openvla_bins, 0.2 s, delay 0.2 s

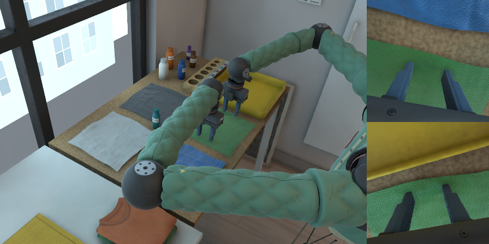R 204 -49 1466, -6 79 62, 82 39 -41, 44. L 86 51 1325, -6 78 62, -83 -39 41, 44. Base. Camera 1661, 6 -78 -62

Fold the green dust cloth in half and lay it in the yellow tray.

128 129 129 128 128 128 101 127 129 129 128 128 128 102 128 128 128
